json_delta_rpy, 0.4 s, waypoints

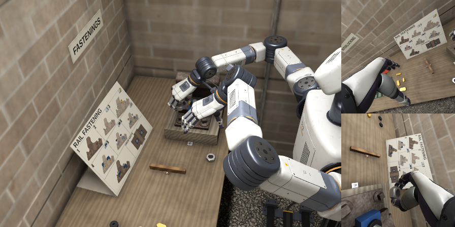R 548 -417 191, 19 -29 -94, 82 57 -1, 33, tips 15 23 124, 24 72 125, 6 72 125, -10 43 56, -22 42 51. L 446 -69 399, 0 0 -100, -100 0 0, 96, tips 15 12 123, 21 -106 124, 4 -106 125, -13 -107 122, -28 -104 102. Base. Camera 458 796 1223, 8 -74 -66, -100 -6 -6

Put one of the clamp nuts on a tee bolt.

{"right": {"position": {"x": -56.7, "y": -57.0, "z": 2.9}, "rotation": {"roll": 0.5, "pitch": -0.1, "yaw": 14.4}, "grip": 0.19, "thumb": {"thumb_x": 2.2, "thumb_y": 26.6, "thumb_z": -8.5}, "index": {"index_x": -1.5, "index_y": -15.0, "index_z": -4.0}, "middle": {"middle_x": -0.5, "middle_y": -12.9, "middle_z": -4.1}, "ring": {"ring_x": -0.4, "ring_y": -0.4, "ring_z": 0.0}, "little": {"little_x": 0.4, "little_y": 0.0, "little_z": 0.0}}, "left": {"position": {"x": 0.0, "y": 0.1, "z": 0.1}, "rotation": {"roll": 0.1, "pitch": 0.0, "yaw": 0.0}}, "base": {"forward": 0.0, "left": 0.1, "turn_left": 0.0}}
